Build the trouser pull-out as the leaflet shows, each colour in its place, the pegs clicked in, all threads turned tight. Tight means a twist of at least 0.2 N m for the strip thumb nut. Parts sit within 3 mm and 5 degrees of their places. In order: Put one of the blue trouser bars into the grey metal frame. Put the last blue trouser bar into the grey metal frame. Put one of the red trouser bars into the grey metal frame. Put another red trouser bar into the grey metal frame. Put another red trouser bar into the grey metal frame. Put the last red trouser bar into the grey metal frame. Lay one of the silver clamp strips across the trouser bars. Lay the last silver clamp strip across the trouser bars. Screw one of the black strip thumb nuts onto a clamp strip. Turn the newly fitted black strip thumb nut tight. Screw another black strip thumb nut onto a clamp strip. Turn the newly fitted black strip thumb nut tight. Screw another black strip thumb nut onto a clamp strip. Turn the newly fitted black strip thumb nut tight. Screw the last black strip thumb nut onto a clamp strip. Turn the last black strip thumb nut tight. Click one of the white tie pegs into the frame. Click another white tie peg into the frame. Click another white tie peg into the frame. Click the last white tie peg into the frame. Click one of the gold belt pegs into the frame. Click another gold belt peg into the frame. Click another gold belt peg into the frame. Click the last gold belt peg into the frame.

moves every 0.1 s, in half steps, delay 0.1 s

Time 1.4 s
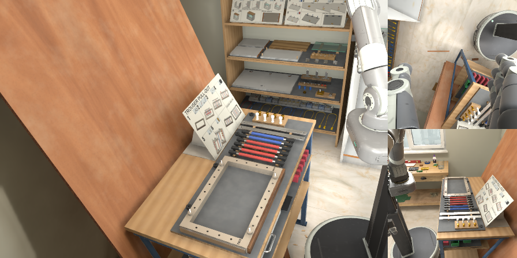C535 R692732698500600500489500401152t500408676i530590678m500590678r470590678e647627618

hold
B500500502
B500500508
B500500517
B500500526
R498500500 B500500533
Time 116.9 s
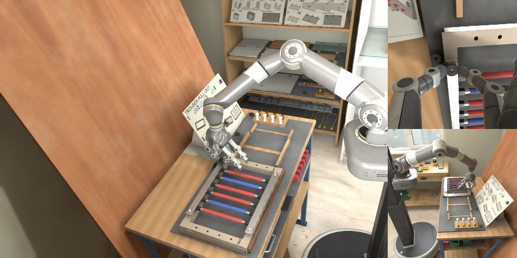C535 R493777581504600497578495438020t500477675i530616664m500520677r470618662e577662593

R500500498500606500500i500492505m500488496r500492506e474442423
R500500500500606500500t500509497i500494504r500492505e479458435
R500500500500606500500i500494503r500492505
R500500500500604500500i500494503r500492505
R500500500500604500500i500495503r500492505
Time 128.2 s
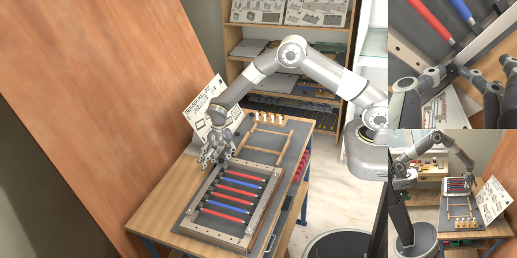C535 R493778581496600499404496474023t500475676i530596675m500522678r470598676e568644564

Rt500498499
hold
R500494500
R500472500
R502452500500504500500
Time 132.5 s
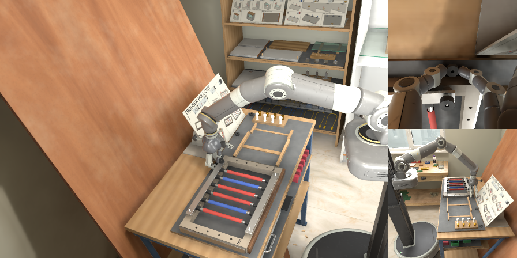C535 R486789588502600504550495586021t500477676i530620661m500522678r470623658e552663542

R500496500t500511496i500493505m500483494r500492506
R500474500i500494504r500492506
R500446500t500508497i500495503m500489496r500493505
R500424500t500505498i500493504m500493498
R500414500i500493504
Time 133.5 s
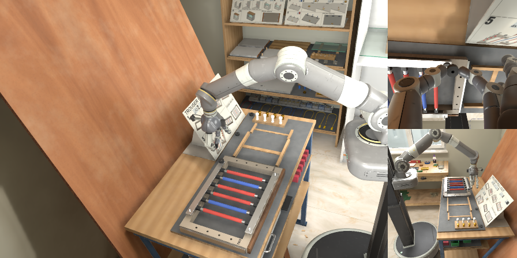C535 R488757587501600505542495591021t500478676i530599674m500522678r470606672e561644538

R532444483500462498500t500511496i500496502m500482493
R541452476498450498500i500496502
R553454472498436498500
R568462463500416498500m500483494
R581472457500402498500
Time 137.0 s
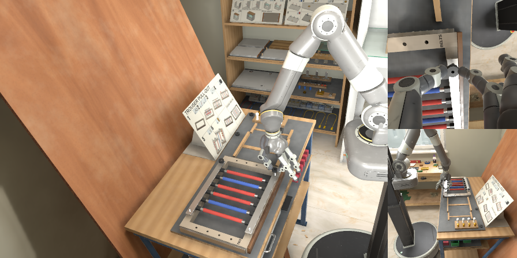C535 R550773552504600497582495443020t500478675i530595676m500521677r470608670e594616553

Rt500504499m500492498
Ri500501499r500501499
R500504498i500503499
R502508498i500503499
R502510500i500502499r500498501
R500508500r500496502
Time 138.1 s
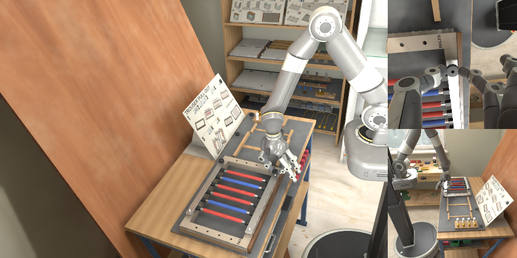C535 R551775551504600497582495442021t500477676i530597675m500522678r470603673e592617553

R500510500
R500514500500512500500
R502508500500554500500
R502502500500592502500t500505498m500491497r500498501
R502502500500606500500t500506498i500498500m500489496r500497501
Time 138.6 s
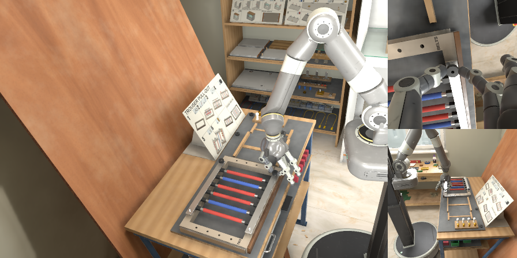C535 R551777551504600497570495429021t500477676i530598675m500522678r470599674e590618552

R502500500500606500500t500508497i500498501m500488495r500497501e496496465
R502500500502606500500t500509497i500498501m500486495
R502500500502606500500t500510496m500484494r500499501
R502500500500606500500t500511496m500483494
R502500500500606500500i500499500r500499501
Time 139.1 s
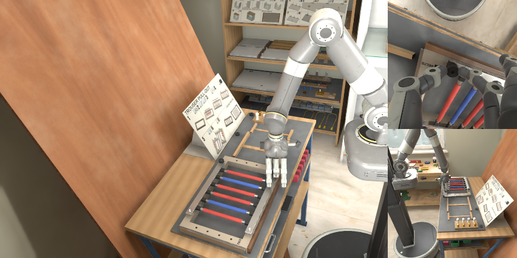C535 R551777551499600496475496403020t500478676i530596676m500521677r470596676e590617544

R502500498500606500500m500482494
R500500498500606500500r500499500
R500500500500606500500
R500500500500606500500e490506445
R500500500500606500500
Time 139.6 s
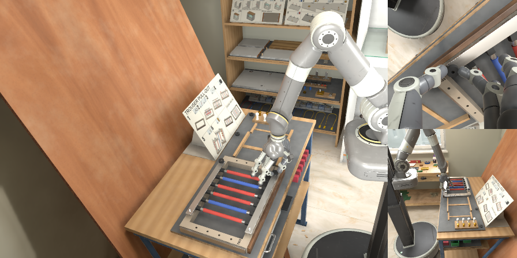C535 R551777551495600499404495473020t500478675i530595676m500522677r470594677e588617533

R500500500500604498500
R500500500500604498500
R500502500500606500500
R500500500500606500500
R500500500500606500500
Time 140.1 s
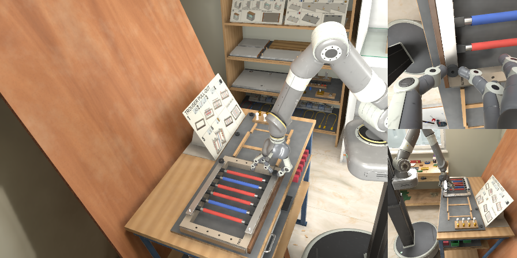C535 R551777550497600503427496568020t500478675i530595676m500521677r470595676e585620517

R500502500500606498500e486534424
R500500500500606498500
R500500500502606500500
R502502502500606500500
R502502502500604500500
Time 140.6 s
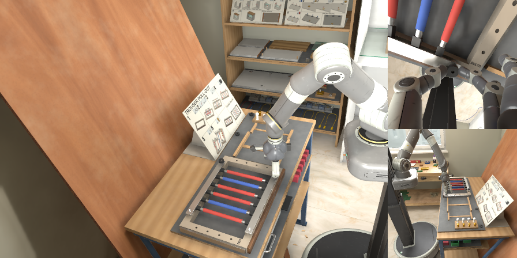C535 R550777551501600504522496597020t500478675i530595676m500521677r470595676e582629498

R502502502500604500500
R502500500500606500500
R502500502500606500500e485552452
R502502502500606500500
R502500500500592500500t500507498m500489496
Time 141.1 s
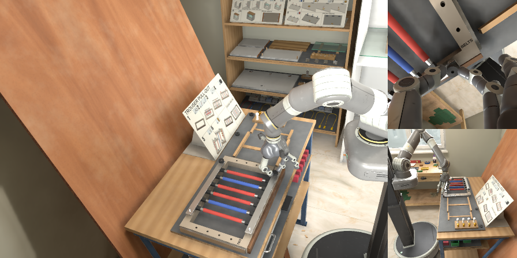C535 R550777551504600501595496532020t500478676i530595676m500521677r470595676e578641484

R500500500500552500500t500502499m500497499
R500500500t500499500m500501500
Rt500498500m500502500
Rt500497500m500503500
Rt500497500m500503500
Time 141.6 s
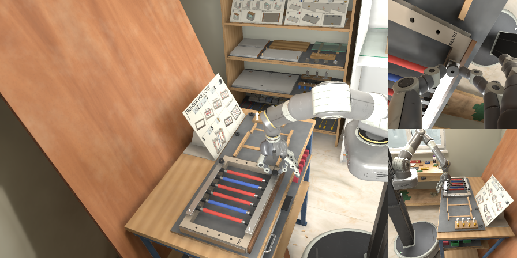C535 R550777551504600500599496489024t500476676i530595676m500523678r470595676e577647479

Rt500497500
R502498500500486500500t500497500i500512494r500512494
R504494498500442500500i500520489r500517491
R504492498500400500500i500520488r500517490
R502492500500386500500i500517488r500516489
R500494500500386500500i500511491r500514490
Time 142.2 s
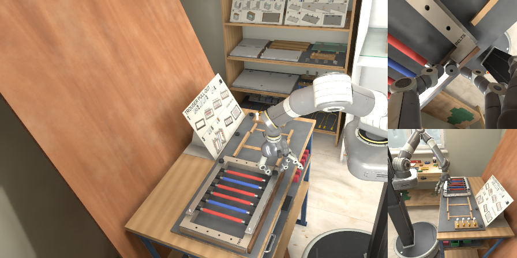C535 R551776551504600502595496530031t500472676i530612667m500526678r470610669e579640484

R500498500500386500500i500508494m500501500r500510492
R500500500500386498500r500505495
R500500500500386498500i500502498r500503497
R500498500500388500500r500503497
R500498500500388500500r500503497e515464566
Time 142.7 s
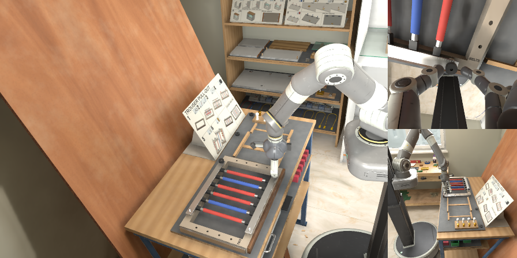C535 R551775551501600505514495599032t500472676i530624658m500527678r470620661e583627500

R500498500498386500500r500503497
R500500500498386500500r500503497
R502500502500386500500r500503497e513480564
R502498500500386500500
R500498498500386500500r500503497
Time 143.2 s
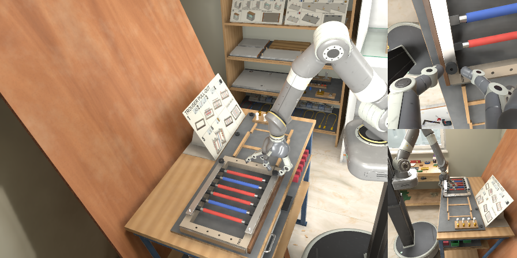C535 R551775551497600503418496557032t500472676i530624657m500527678r470619662e587618519

R500500502500386500500r500503497
R500500502498388500500r500503497
R500500500498388500500r500504496
R500500500500386500500e504498541
R500502500500386500500r500506495
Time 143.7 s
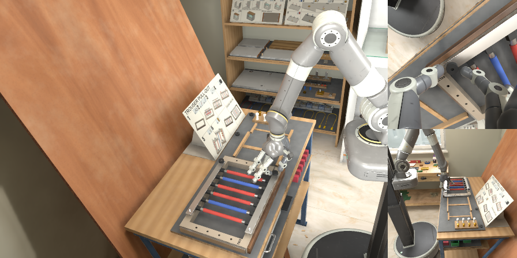C535 R551775551496600498413496451032t500472676i530624657m500527678r470615665e590616535

R500504498500388498500t500505500m500495500r500509492
R500506502500388500500
R500506502500402500500t500505500
R500504500500446500500t500501500m500499500
Rt500504499i500498502m500494498r500504496
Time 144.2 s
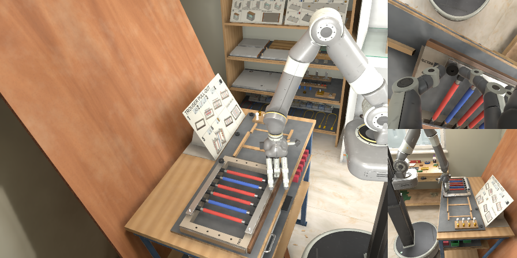C535 R551776551500600496500496400024t500476676i530624657m500523678r470619662e590617545

R500502498500500500500t500508497i500495505m500488496r500500499
Rt500510496i500493506m500486495r500496503
R502500500498516500500i500492506r500495504
R502500500498560500500i500492506r500496503
R500500500500600500500t500509497i500492506r500497502
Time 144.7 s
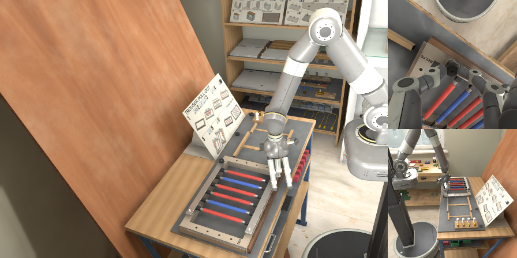C535 R551777551500600496503496400019t500477675i530617663m500520677r470612667e590617546

R500500500500614500500i500492505e495498453
R500500500500614500500i500492505r500499500
R500500500500614500500i500492505r500501499
R500500500500614500500i500492505
R500500500500614498500i500492505
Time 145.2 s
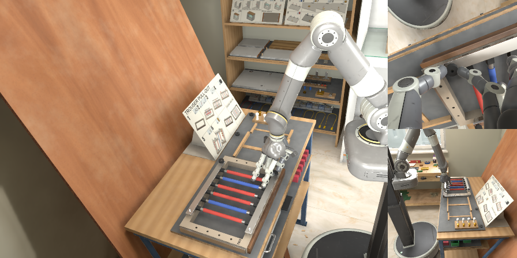C535 R551777551496600497415495448019t500477675i530606671m500520677r470604673e589617535

R500500500500614498500
R500500502500614500500
R500500502502614500500
R500500502502614500500e486518426
R500500500500614500500
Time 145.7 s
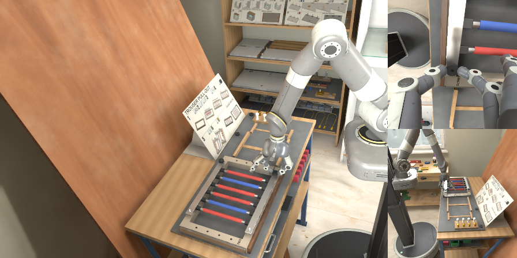C535 R551777551497600502415496553019t500477675i530598676m500520677r470603673e586619520

R502500502500614500500
R502500502500614500500
R502500500502614500500e488540424
R502500500502612498500
R502500502500612500500
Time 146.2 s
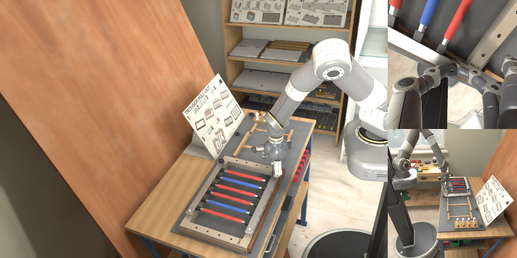C535 R551777551500600504511496599019t500477675i530598676m500519677r470603673e582627500

R502500502500614500500
R502500502500614500500
R502500500500614500500
R502500500500614500500e485556450
R502500500500600500500t500506498m500492497r500503498
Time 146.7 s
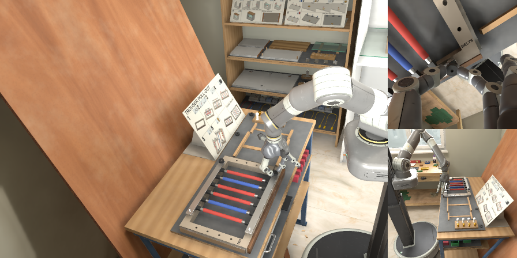C535 R551777551504600501597496524019t500477675i530598676m500519677r470603673e578643481

R502500500500556500500t500501500m500498500r500501500
R502498500t500499500m500501500
Rt500498500m500502500
Rt500497500m500503500r500500501
Rm500503500r500498501
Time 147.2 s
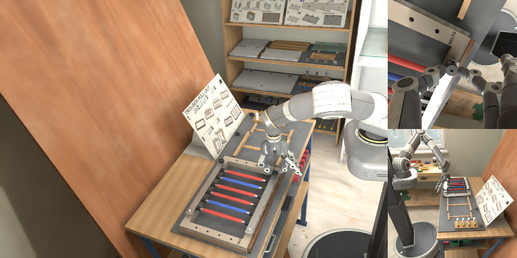C535 R551776551504600499599496488023t500475676i530598676m500521677r470604673e577647479

Ri500503498r500501500
R500500500500486498500t500498500i500512493m500502500r500509495
R500496500500442498500i500515491m500502501r500515490
R500492500500400500500i500516490m500502501r500511492
R502492502500386500500i500513491r500509493
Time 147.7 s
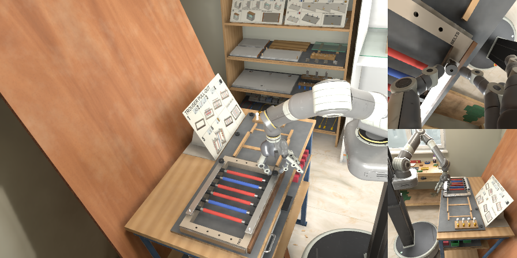C535 R551776551505600501599495509029t500472676i530608670m500524678r470610669e578644481

R502496500500386500500i500510492m500501500r500508493
R500498500500386500500i500506494r500508493
R500498500500386500500i500505496r500506495
R500500500500386500500i500505496
R500500500500386500500
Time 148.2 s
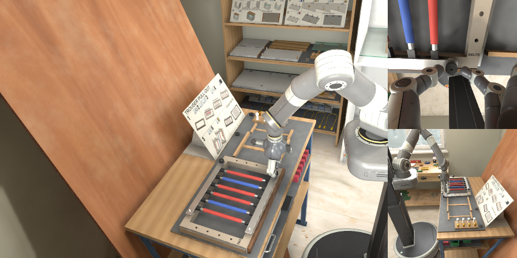C535 R551775551502600504536495593031t500472676i530619662m500526678r470623658e582629496

R500500500500386500500i500504496
R500500500500386500500i500502498e515472566
R502498500498388500500
R502498500500388498500
R500500502500386500500
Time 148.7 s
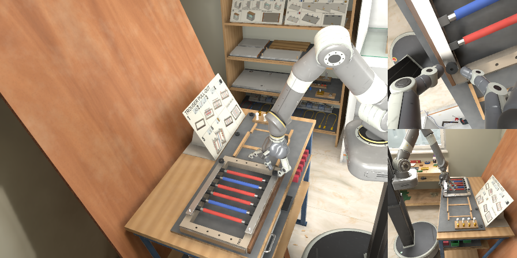C535 R551775551497600503425495566031t500472676i530625657m500526678r470624657e587618518

R500500500498386500500
R500500502498388500500
R500500500500388500500
R500502500500386500500e503498545
R500504500500386500500t500505500m500495500
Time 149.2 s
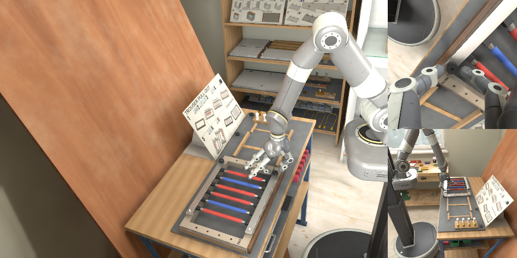C535 R551775551496600499408496461031t500472676i530625657m500526678r470624657e589616534

R500508500500388500500
R500508500500402500500t500505500m500495500
R500504500498446500500t500502499m500497499
Rt500505498i500496503m500492497r500498502
R500500500500500500500t500508497i500493506m500487495r500494505
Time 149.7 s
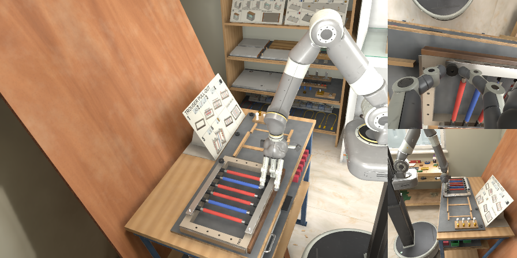C535 R551777551498600496464495407023t500475676i530625657m500522678r470624657e589617543

Rt500510497i500493506m500485495r500491508
Ri500492506m500486495r500492507
R500500500500516500500i500492506r500492506
R500500500500560500500i500492506r500492506
R500500500500598500500i500492505
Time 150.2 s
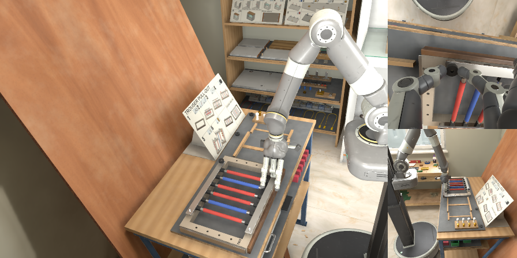C535 R551777551498600496459496409021t500477675i530614665m500520678r470614666e589617542

R500500500500612500500i500492505
R500500500500614500500i500492505r500499500e490504447
R500500502500614500500i500492505
R500500500500614500500
R500500502500614500500r500495503
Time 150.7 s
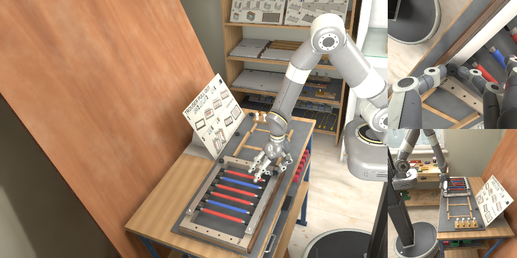C535 R551777551496600499401496489020t500477675i530603673m500520678r470607671e587617530

R502500502500614500500r500493504
R502500500500614500500
R500500500500614500500e486526422
R500500500502614498500r500497501
R500500500502614498500
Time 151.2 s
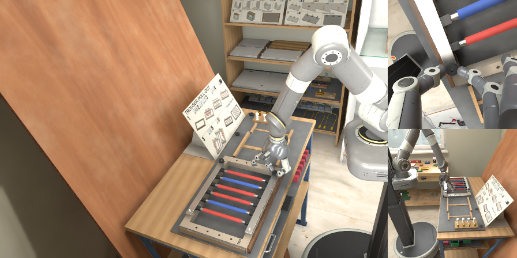C535 R551777551497600503447496585019t500477675i530599675m500520677r470601674e584622512

R500502502500614500500r500497501
R502502502500614500500r500496501
R502500500502614500500
R500500500502614500500
R502502502500614500500
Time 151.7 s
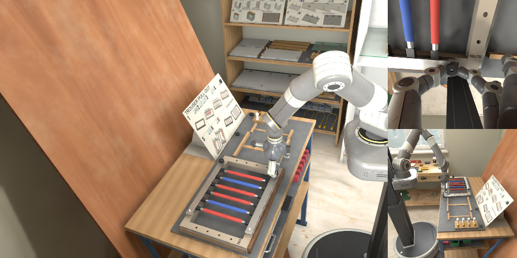C535 R551777551502600504552496585019t500477676i530599675m500519677r470595676e581633492

R502502502500614500500
R502500502500614500500
R502500500500598500500t500506498m500492498
R502500500500554500500t500501500m500498500e494528477
R502498502500516500500t500499500m500501500
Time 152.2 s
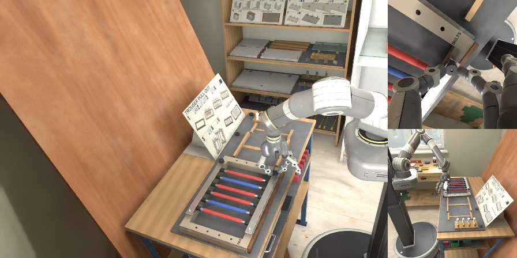C535 R551777551504600500600496496020t500477676i530599675m500519677r470595676e577645480

Rt500497500m500502500
Rt500497499m500503499
Rt500497500m500503500
Rt500498500i500503498m500503500r500504498
R500500500500484500500i500514491m500503500r500517491
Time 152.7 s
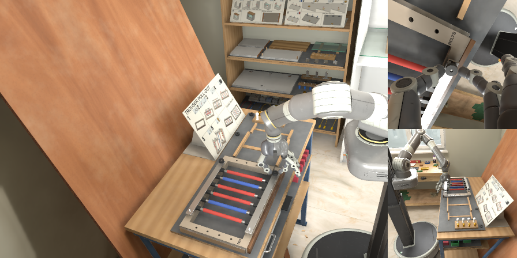C535 R551777551504600500599496489026t500473676i530599675m500523677r470595676e577647479

R500496500500440500500t500499500i500515490m500503500r500520489
R500492500500402500500i500516489r500516490
R502492500500388498500i500514490m500501501r500514490
R500496500500386500500i500510492r500510492
R500498500500386500500i500506495r500508494
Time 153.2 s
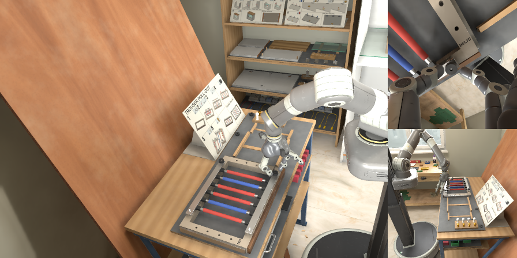C535 R551775551504600502586495551031t500472676i530618662m500526678r470616663e580638486

R500498500500386500500
R500500500500386500500
R500500500500386500500i500501499
R500500500500386500500
R502500500500386500500e513470564
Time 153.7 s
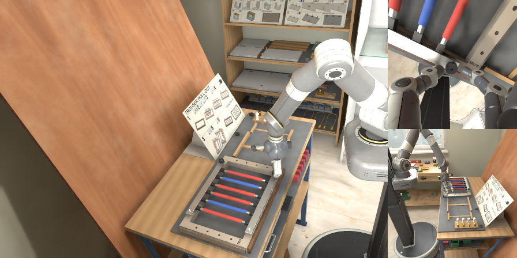C535 R551775551499600504481496598031t500472676i530624657m500526678r470624657e585623507

R502498500500386500500
R500498500500386500500
R500500502500388500500
R500500500498388500500
R500500500498386498500
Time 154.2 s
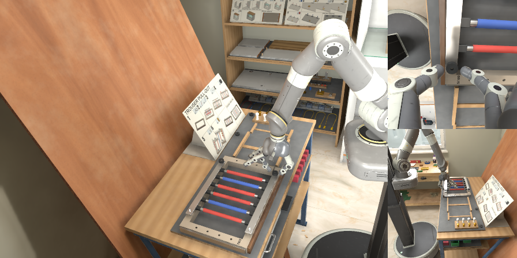C535 R551775551496600502404495527031t500472676i530625657m500526678r470624657e588617526

R500500500500386500500r500500499
R500500500500388500500
R500500502500388500500r500501499e506500541
R500502500498386500500
R500504500498386500500t500505500m500494500
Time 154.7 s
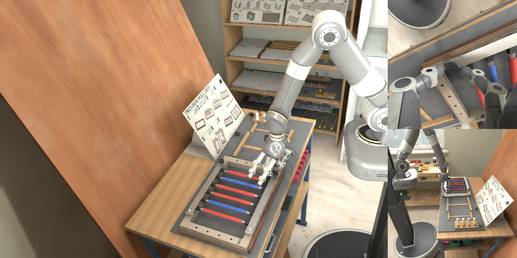C535 R551775551497600498426496433031t500472676i530625657m500526678r470624657e590616536

R500506502500388500500
R500508500500402500500
R500506498500446500500t500501500m500497499
R502502500500486500500t500504499i500497503m500493498r500497503
Rt500507497i500493506m500487495r500493506
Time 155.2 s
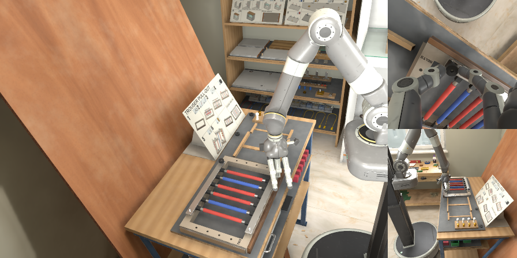C535 R551777551500600496507496400023t500475676i530625657m500522678r470625657e590617546

Rt500509497i500493506m500485495r500493506
R500500500500516500500i500492506r500492506
R500500500500558500500t500509497i500492506m500485495r500492506
R500500500500598500500i500492506r500492506e494498465
R500500500500614500500i500492505r500492505
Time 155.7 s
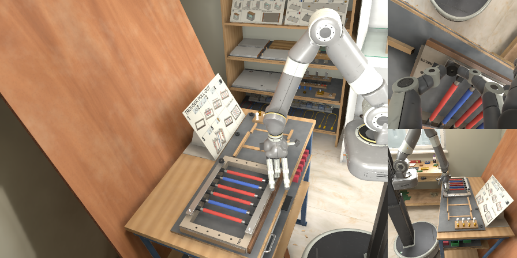C535 R551777551499600496487496401020t500477675i530615665m500520678r470615665e590617545

R500500500500616500500i500492505r500492505
R502500500500614500500i500492505r500492505
R502500500500614500500i500492505r500492505
R500500500500614500500i500493504r500493504
R500500502500614500500e489508438
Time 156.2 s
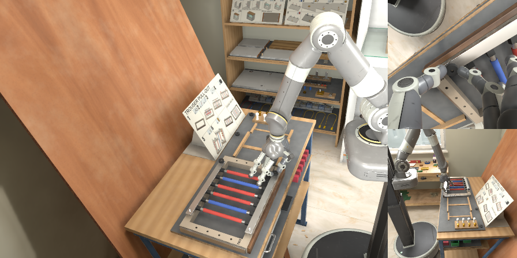C535 R551777551496600498405495468020t500477675i530603673m500520678r470603673e588617533

R502500502500612500500
R502500500500612500500i500498501r500498501
R502500500500614500500
R502500500500614498500
R500500500502614498500
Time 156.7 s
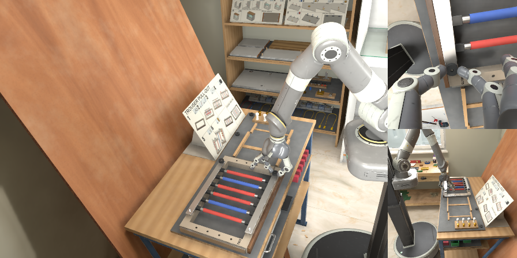C535 R551777551497600503430496571020t500477675i530598675m500520678r470598675e585620516

R502502500502614500500e487536420
R502500500500614500500
R502500500500614500500
R502502500500612500500
R502500500500612500500
